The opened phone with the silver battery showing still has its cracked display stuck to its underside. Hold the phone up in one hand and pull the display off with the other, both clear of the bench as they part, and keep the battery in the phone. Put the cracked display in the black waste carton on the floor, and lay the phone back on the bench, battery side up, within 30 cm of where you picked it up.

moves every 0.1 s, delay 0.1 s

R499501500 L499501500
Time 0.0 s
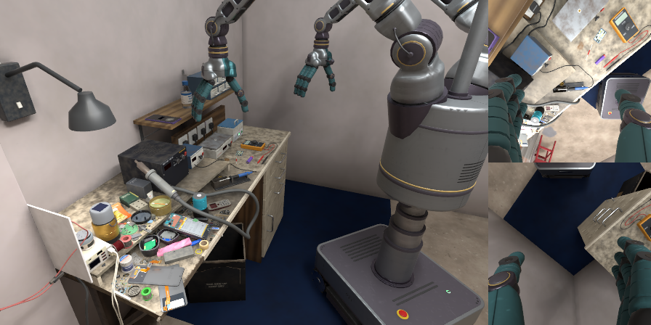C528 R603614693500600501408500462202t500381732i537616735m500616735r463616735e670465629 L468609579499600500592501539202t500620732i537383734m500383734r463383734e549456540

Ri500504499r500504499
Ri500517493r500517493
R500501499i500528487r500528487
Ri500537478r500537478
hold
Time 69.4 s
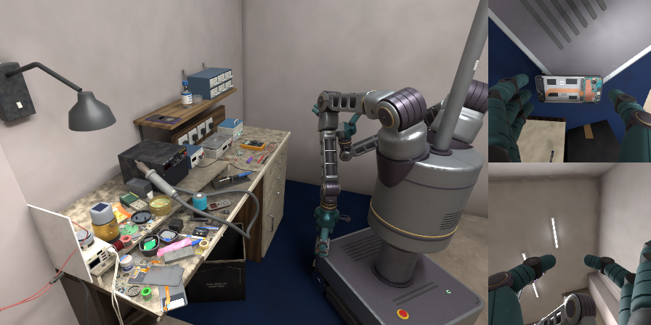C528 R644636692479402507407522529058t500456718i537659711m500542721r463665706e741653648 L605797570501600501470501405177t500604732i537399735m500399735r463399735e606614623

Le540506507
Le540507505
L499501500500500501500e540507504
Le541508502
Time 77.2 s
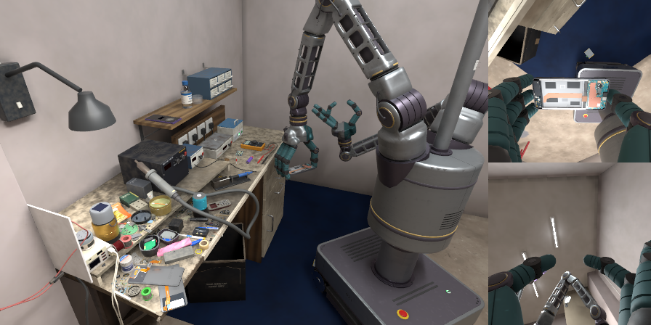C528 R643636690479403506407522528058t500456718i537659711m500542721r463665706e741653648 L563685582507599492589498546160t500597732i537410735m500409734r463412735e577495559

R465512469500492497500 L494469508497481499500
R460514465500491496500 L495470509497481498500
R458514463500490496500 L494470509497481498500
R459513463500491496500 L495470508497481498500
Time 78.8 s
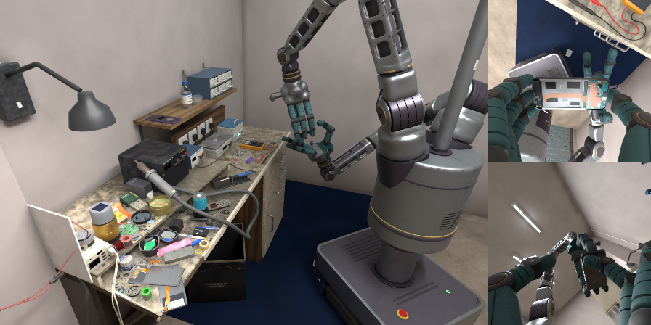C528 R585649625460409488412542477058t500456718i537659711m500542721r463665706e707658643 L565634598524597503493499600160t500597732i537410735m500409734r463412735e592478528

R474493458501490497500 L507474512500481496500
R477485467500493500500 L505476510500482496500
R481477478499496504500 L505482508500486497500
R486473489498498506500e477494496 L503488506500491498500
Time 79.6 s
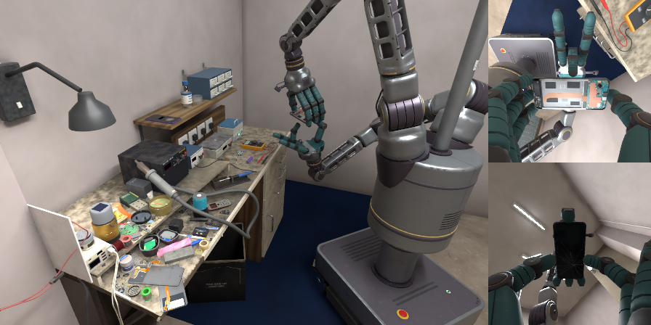C528 R572634606470406487413533464058t500456718i537659711m500542721r463665706e688655640 L569621604527596511461500592160t500597732i537410735m500409734r463412735e593476515

R499501501500500500500 Lt500470502m500516502r500512501
hold
R499501500
hold
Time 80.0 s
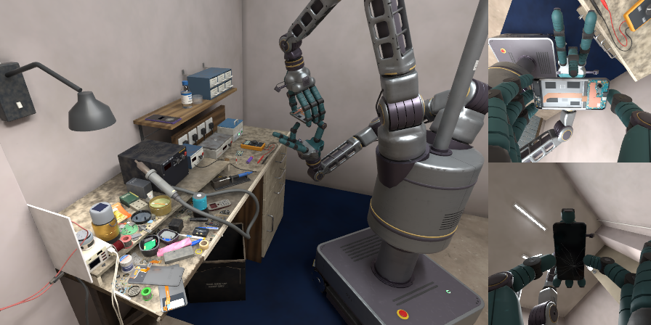C528 R571634606470405487413533464058t500456718i537659711m500542721r463665706e687655640 L569621604527596511462500592160t500597732i537410735m500409734r463412735e593476515

hold
L499500500
R500501500
hold
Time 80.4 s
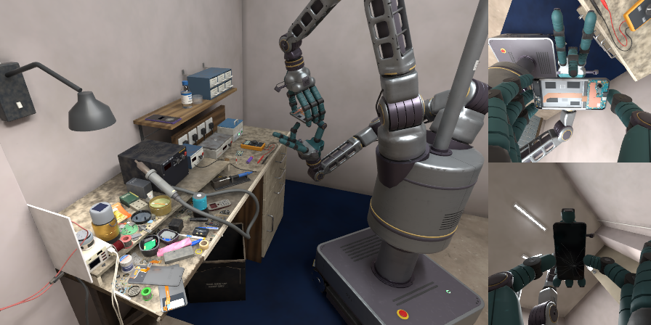C528 R572634606470406487413533464058t500456718i537659711m500542721r463665706e687655640 L569620604527596511462500592160t500597732i537410735m500409734r463412735e593476515

hold
hold
R497497499501500498500
R497493497502500497500
R497491496502500496500
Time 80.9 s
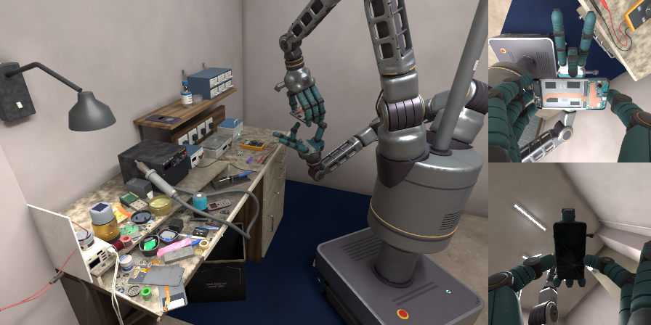C528 R572633606469406487413534464058t500456718i537659711m500542721r463665706e688654640 L569620604527596511462500592160t500597732i537410735m500409734r463412735e593476515

R498492496501500496500
R498496498
R498500500501500499500
hold
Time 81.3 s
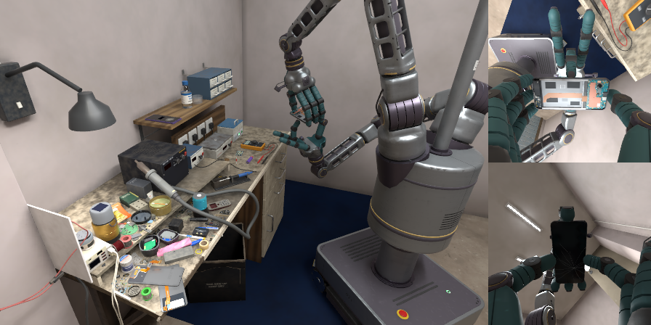C528 R571629604465408486415538465058t500456718i537659711m500542721r463665706e691651644 L569620604527596511462500592160t500597732i537410735m500409734r463412735e593476515

R499501500
hold
R498499500
R497497500
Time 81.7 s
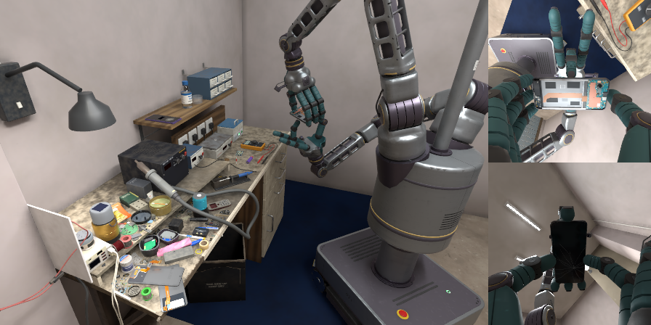C528 R571630604465408485415538465058t500456718i537659711m500542721r463665706e691650644 L569620604527596511462500592160t500597732i537410735m500409734r463412735e593476515

R497495500
R498496499
R498497499t500501499
R498496499
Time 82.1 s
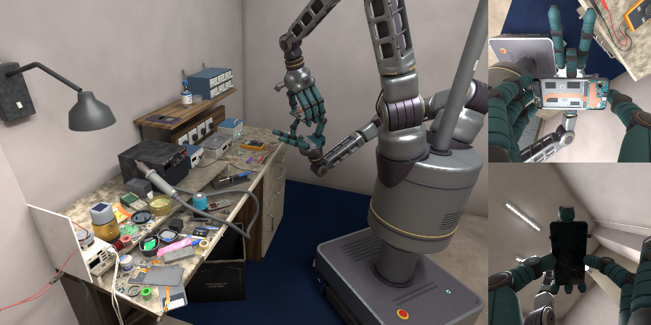C528 R570628604464408485415539465058t500456718i537659711m500542721r463665706e691650645 L569620604527596511462500592160t500597732i537410735m500409734r463412735e593476515

hold
R498498500
Rt500499500
Rt500499501
Rt500501498i500505496m500497495
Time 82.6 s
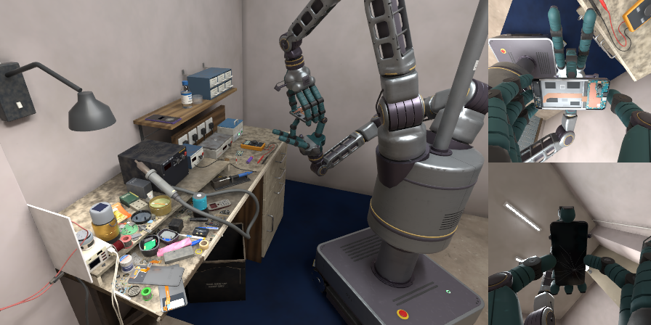C528 R570627604464408485415539465058t500457717i537659711m500543721r463665706e691649645 L569620604526596511462500592160t500597732i537410735m500409734r463412735e593476515

R498498499t500502499m500496499r500499501
Rt500505497i500500499m500492498r500493506
Rt500508497i500492507m500488498r500490508
R499499500t500507498i500490508m500489498r500490508
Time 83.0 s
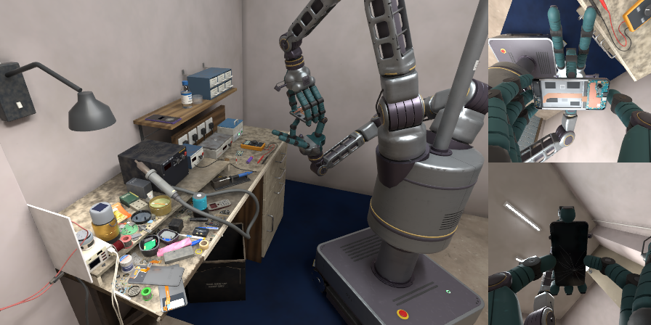C528 R570627604464408485415539465057t500457716i537662708m500542719r463663707e691649645 L569620604527596511462500592160t500597732i537410735m500409734r463412735e593476515

Rt500506498i500490508r500490508
Ri500490508m500490498r500490507
Rt500505498i500489507r500490507
Ri500489507r500489507
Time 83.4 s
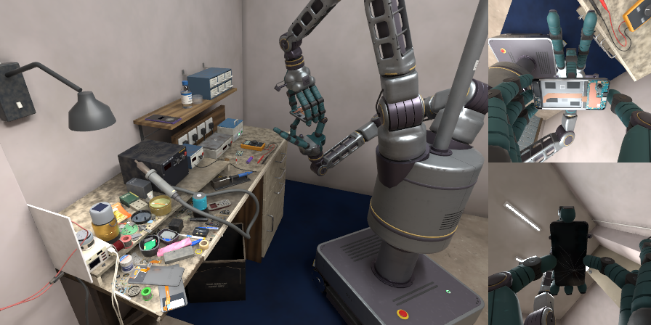C528 R570627604464408485415539465055t500458716i537651718m500541719r463650718e691649645 L569620604526596511461500592160t500597732i537410735m500409734r463412735e593476515

Rt500507498i500493504m500488497r500489507
R498498500t500511496i500492505m500480494r500489506
Rt500514495i500491505m500476492r500489506
Rt500514494i500491505r500491505
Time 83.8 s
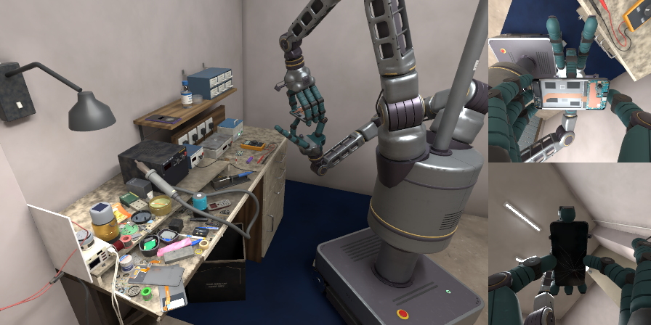C528 R570627604464408485415539465055t500458716i537640725m500541719r463637726e691649645 L569620604526596511461500592160t500597732i537410735m500409734r463412735e593476515

Ri500494503r500491504
Ri500494502
Ri500495502
Ri500495502r500498501
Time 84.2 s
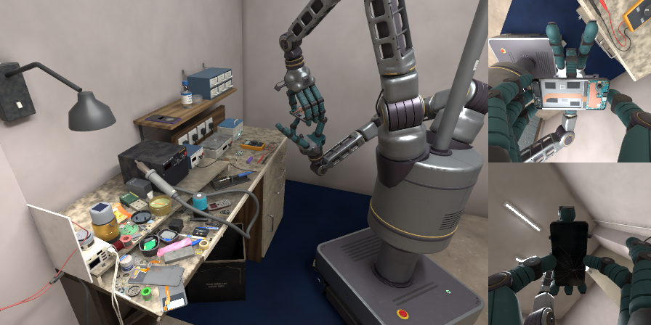C528 R570627604464408485415539465055t500458716i537629730m500541719r463625731e691649645 L569620604526596511461500592160t500597732i537410735m500409734r463412735e593476514

hold
Rt500511496m500482494
Rt500504499i500501500m500494499r500501500
Rt500500501i500502499m500500501
Rt500499503m500501503
hold
R498500499500499501500
R498501499499499502500m500501502
R498502499499500503500m500501502
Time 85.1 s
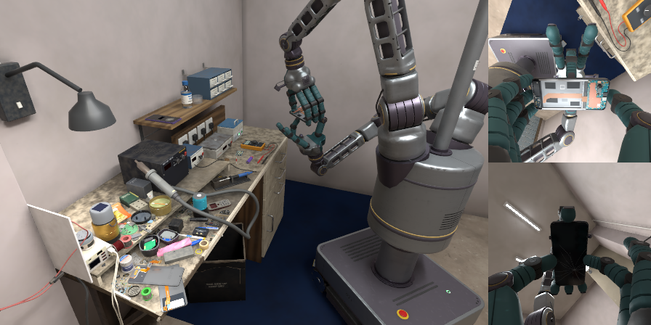C528 R570627604465408485415538465055t500458718i537628731m500542721r463626732e691649645 L568620604526596511461500592160t500597732i537410735m500409734r463412735e593476514

R498502500499500503500m500502502
R498502500499500502500
R498502500498500502500m500502503
R499502499498500503500 L500503500
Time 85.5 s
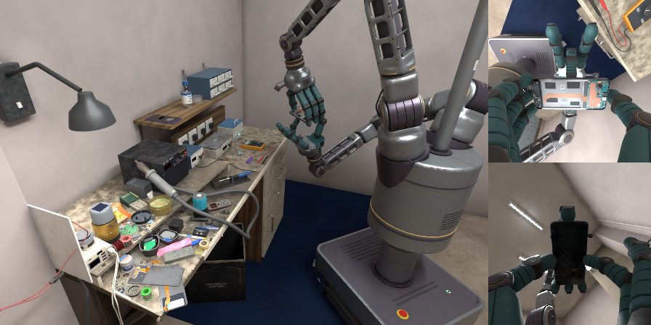C528 R570628604468406486414535464056t500457719i537628731m500541722r463626732e689651643 L569620604526596511461500592160t500597732i537410735m500409734r463412735e593476515

R498502499m500503503
R498502499499500502500m500503502
R498501500499500503500
R498502500499500503500m500504501
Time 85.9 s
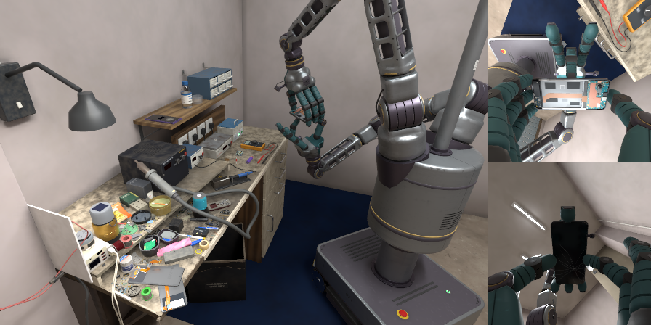C528 R570628604470406487413533464056t500457719i537628731m500541723r463626732e687653641 L569620604526596511461500592160t500597732i537410735m500409734r463412735e593476515

R498502500499500503500e489499495
R498502499498500502500m500504501e488497497
R498501499498500502500m500504501e488496497
Rm500505501
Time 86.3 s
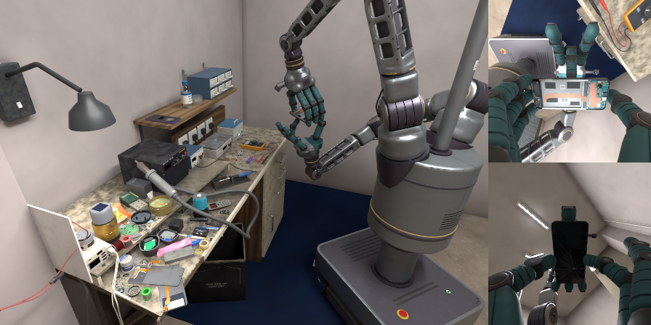C528 R570629604474404488411529464056t500457719i537628731m500542723r463626732e683653639 L569620604526596511461500592160t500597732i537410735m500409734r463412735e593476515

R498500500
hold
hold
Rt500502493i500536476m500497490r500539475
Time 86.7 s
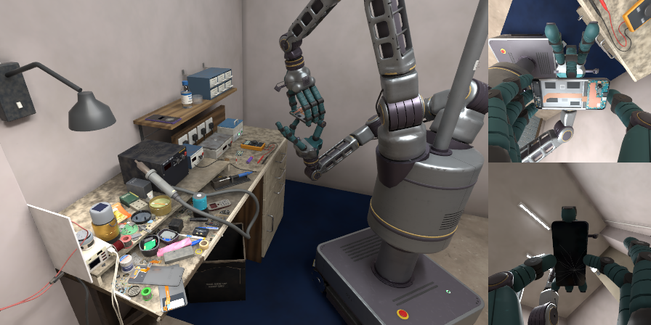C528 R570629604475404489411528463057t500457719i537628731m500542722r463626732e682652639 L569620604526596511462500592160t500597732i537410735m500409734r463412735e593476515

Rt500502496m500499500r500538475
Rt500502498i500525483m500495500r500527482
Rt500504498i500495503m500493500r500496503
Ri500490508m500492497r500490508
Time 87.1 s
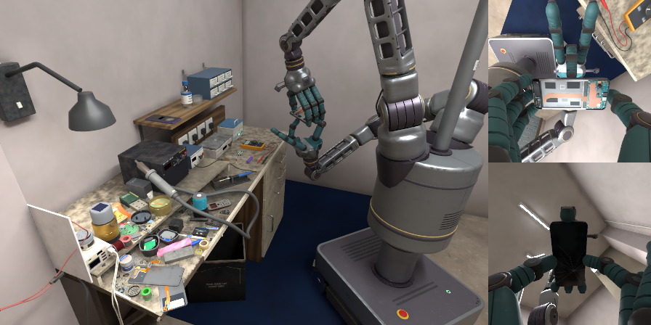C528 R570629604475404489411527463053t500459715i537660710m500540720r463660710e681652639 L569620604527596511462500592160t500597732i537410735m500409734r463412735e593476515

Ri500490508r500490508
Ri500489507r500489507
Ri500489507r500489507
Ri500489507r500489507
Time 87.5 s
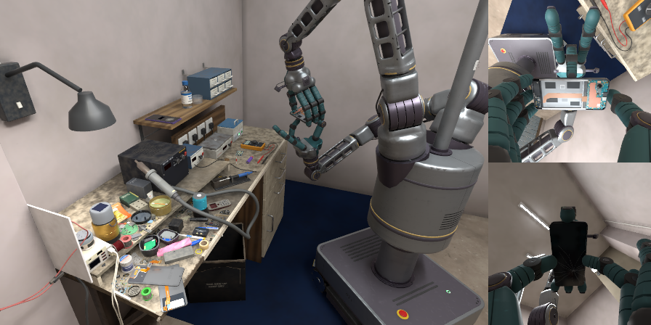C528 R570629604475404490411527463052t500459714i537646721m500539719r463646721e681652639 L569620604527596511462500592160t500597732i537410735m500409734r463412735e593476515

R499503500i500489506r500489506
R500504500501500498500i500489506r500489506
R501506501501500497500i500489506r500490505
R502506502502500496500i500491505r500490505
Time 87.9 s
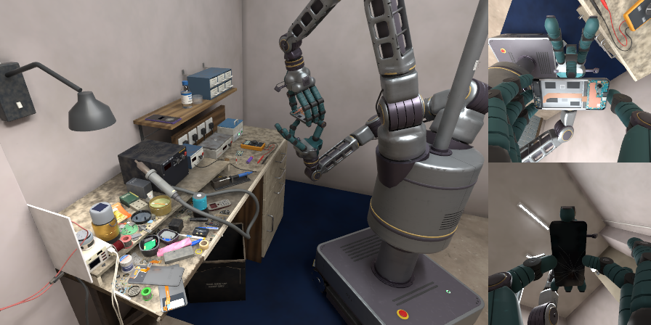C528 R570630604473404489412529463052t500459714i537632728m500539719r463633728e682652639 L569620604527596511462500592160t500597732i537410735m500409734r463412735e593476515

R503509502502500495500
R505512503503500493500
R506515503504500492500
R506515503505499491500
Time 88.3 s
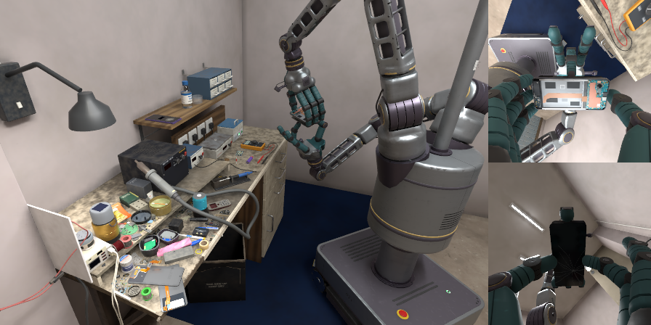C528 R572633605466407487414537464052t500459714i537625732m500539719r463625732e687651642 L569620604527596511462500592160t500597732i537410735m500409734r463412735e593476515

R505514503504499492500
R504513503504500492500
R503510502503500495500
hold
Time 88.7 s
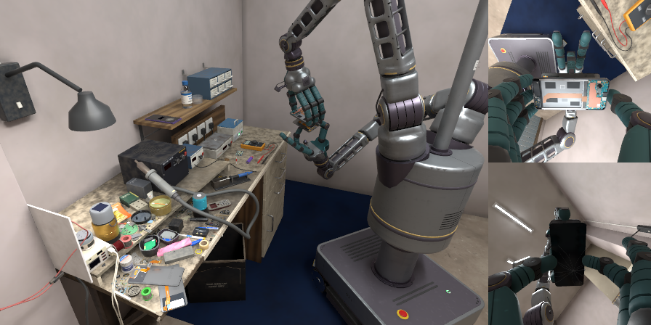C528 R574639606456412483419547466052t500459714i537625732m500539719r463625732e695647648 L569620604527596511462500592160t500597732i537410735m500409734r463412735e593476515

hold
R498501500501500500500
hold
hold
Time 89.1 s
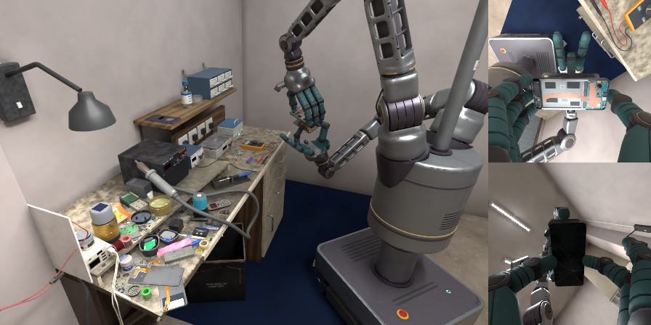C528 R574639606454413481420550467052t500459714i537625732m500539719r463625732e696646649 L569620604527596511462500592160t500597732i537410735m500409734r463412735e593476515

R509510504503501499500
R520519509507503499500
R532529516511506499500
R537532518513507499500
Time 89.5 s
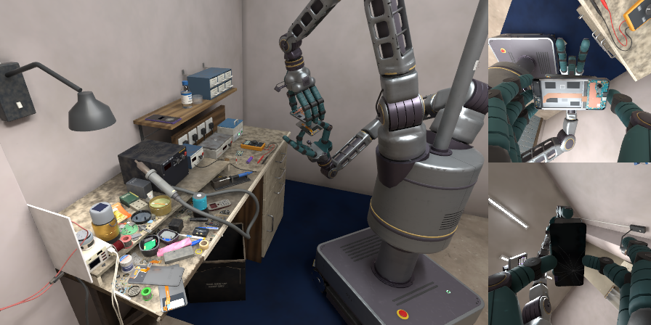C528 R580644608452415477420553472052t500459714i537625732m500539719r463625732e700645650 L569620604527596511462500592160t500597732i537410735m500409734r463412735e593476515

R539532519516508498500
R537529518517508498500
R531522517518508498500
R525517514519508499500
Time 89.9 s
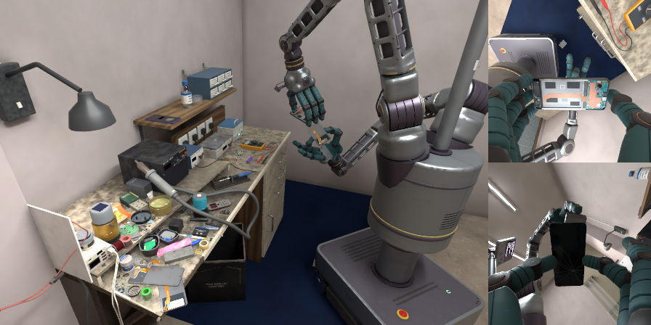C528 R595657615446423466420559494052t500459714i537625732m500539719r463625732e714642655 L569620604527596511462500592160t500597732i537410735m500409734r463412735e593476515

R521511513519508499500
R519509511518508498500 L499503500500499500500
R518508511518508498500 L500512498499495500500
R517508511519508498500 L501524497498490500500
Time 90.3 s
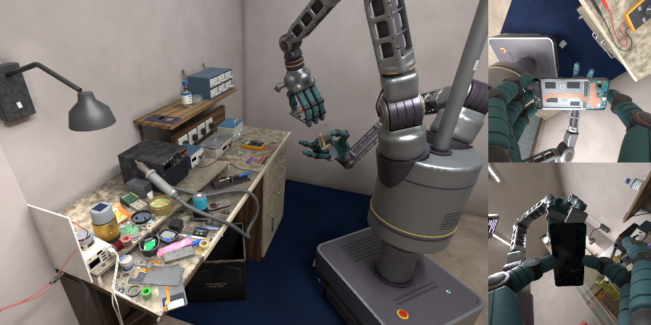C528 R604662620438435455423560520052t500459714i537625732m500539719r463625732e725633659 L569621604527596511461500592160t500597732i537410735m500409734r463412735e593476516

R517509511519507498500 L502536495497485500500
R518508511518507498500e521468509 L503543495497482500500
R518508511518508498500e524469507 L503546493497481500500
R518508511518508498500 L504546494497480500500e503504531
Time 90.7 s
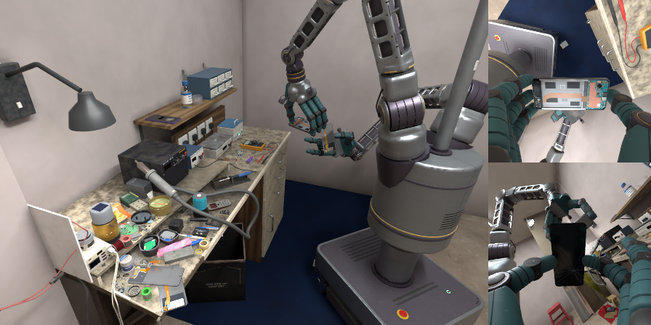C528 R611665624431450448428554544052t500459714i537625732m500539719r463625732e736622663 L570636602525596512442505581160t500597732i537410735m500409734r463412735e594476523

R518508510518508497500 L504546493497480501500e509505540
R518508510518508497500 L504546494496480501500e515507550
R518508510518508497500 L503546494496480501500e516510556
R518509510518507497500 L503546494496480501500e514515557
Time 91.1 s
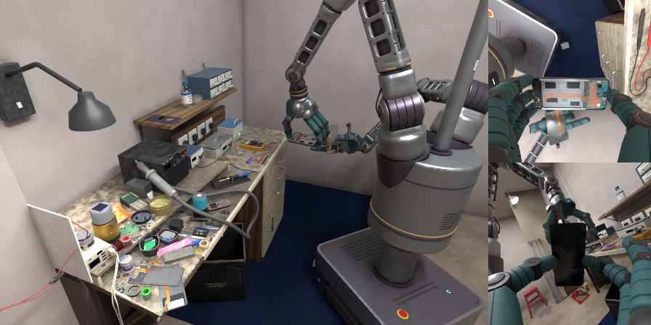C528 R618668628423464447436544563052t500459714i537625732m500539719r463625732e748610664 L572652600523596513424509564160t500597732i537410735m500409734r463412735e596479541

R518508510518507497500 L503546493497480501500e512519555
R518508509518508498500 L504546492497481501500e504521548
R518508509517508498500 L505545492497481501500e492522535
R517508509517508497500 L506544492496480501500e481521524
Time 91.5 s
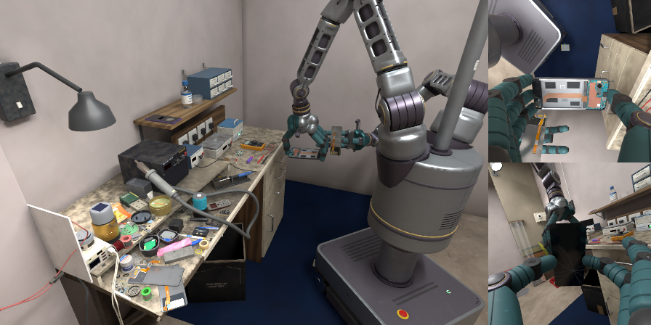C528 R625672632416480450446528580052t500459714i537625732m500539719r463625732e760598663 L574671597519597514409512539160t500597732i537410735m500409734r463412735e600487564

R517508509517508497500 L507543490496480501500e474522516
R517507509517508497500 L508541490497481500500e469522511
R513507507513506498500 L508537490498483500500
R509505505509504498500 L508533491498484500500
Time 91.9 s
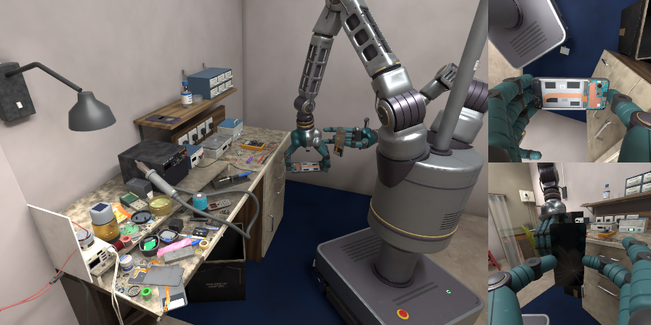C528 R632676635409494458458508590052t500459714i537625732m500539719r463624732e773590659 L577689594514598512402513511160t500597732i537410735m500409734r463412735e590497574

R505504503505502499500 L508530491498485500500e471521504
L509528491498486499500e489523520
L509527491498487499500e506525533
R499501500 L509530491498487499500e516530543
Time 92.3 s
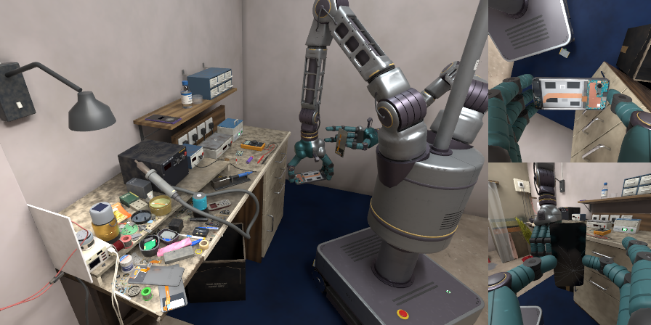C528 R635677637408500462462500592052t500459714i537625732m500539719r463624732e778587657 L581702590512599511402513488160t500597732i537410735m500409734r463412735e580507579

R499501500500500500500 L510535489497484500500t500469502m500517502r500511500e518538547
L511539488497482500500e519545549
L512540487496481501500
L512541486496481500500
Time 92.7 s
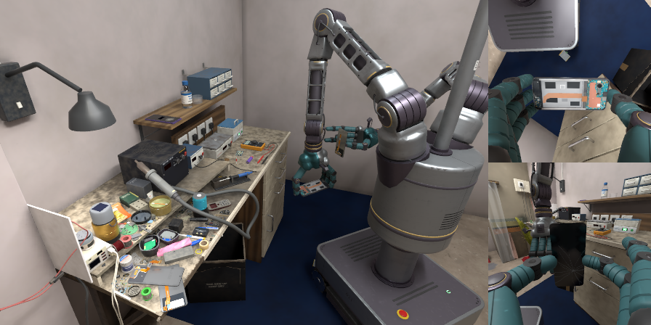C528 R635677637408500462462500592052t500459714i537625732m500539719r463624732e778587657 L585716586510599510407513465160t500597732i537410735m500409734r463412734e585522596

L513541487496481500500
L513541486496481500500
L514540486496481500500
L514540486496481500500
